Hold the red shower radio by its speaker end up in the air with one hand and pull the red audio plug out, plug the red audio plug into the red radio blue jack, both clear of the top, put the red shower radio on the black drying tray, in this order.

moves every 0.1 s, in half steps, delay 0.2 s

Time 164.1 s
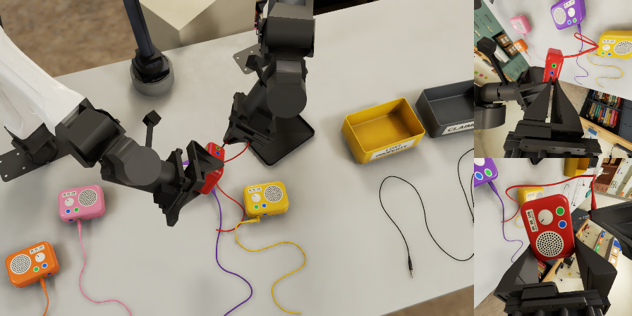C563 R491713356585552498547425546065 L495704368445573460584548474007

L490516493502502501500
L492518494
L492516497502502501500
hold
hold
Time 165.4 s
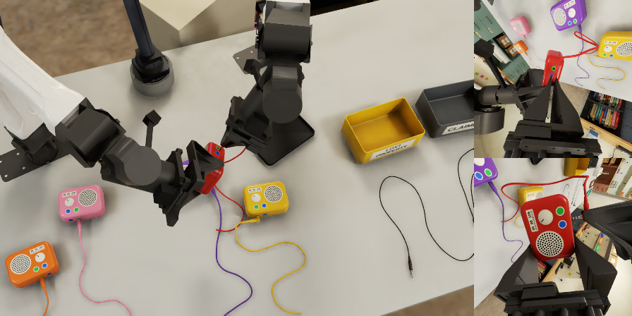C563 R491713356585552498547425546065 L493706368444573461583548473007

L495506497
L492510497502502501500
L491512496
L492512494502502501500
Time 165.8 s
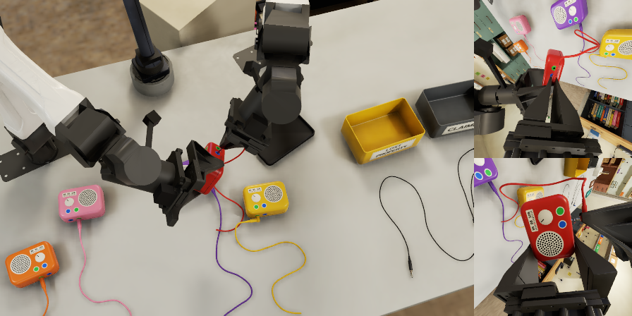C563 R491713356585552498547425546065 L493706367444573460583548472007

L491510492499502502500
L492510490
L492508487497502501500
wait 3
R521432519497490476500 L485524487502504501500
R528402533497484464500 L478540486504506501500
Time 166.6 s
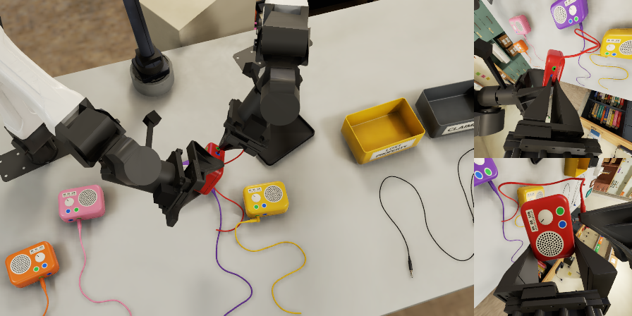C563 R491713356585552498547425546065 L493706366444573460583548472007

R534372547500476454500 L473552482
R538346562500470447500 L470562480507506500500
R539318579500462435500 L467572478508506498500
R542288596500454425500 L465584474509508497500
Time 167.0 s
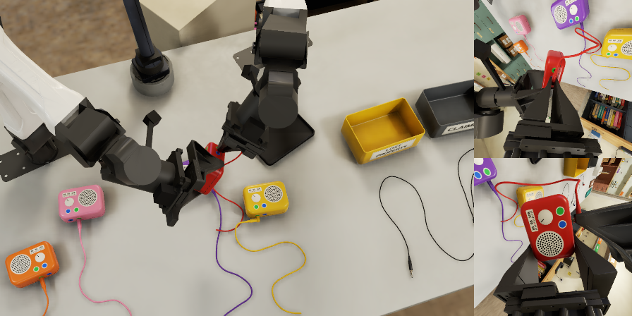C563 R491712356586551498546424546065 L492708366444572460583549471007

R538262612500446418500 L461598472511508495500
R534238629501438409500 L459610468511508495500
R532222639501432405500 L457616467512508493500
R530210650502428400500 L458620465
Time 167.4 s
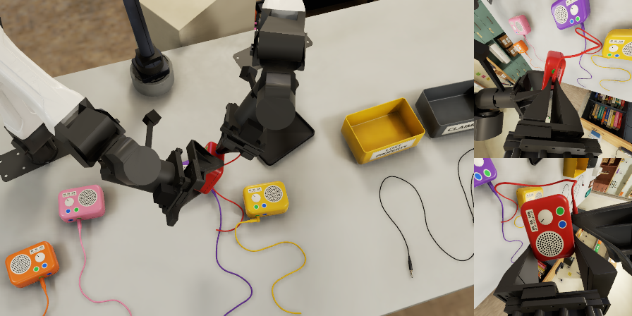C563 R492712356586550499545424546065 L491709366444573460583549472007

R528200656501426397500 L458624465512510493500
R528200656501424397500 L458618465
R533224638500434406500 L462604467
R539256615499444415500 L467588471508508496500
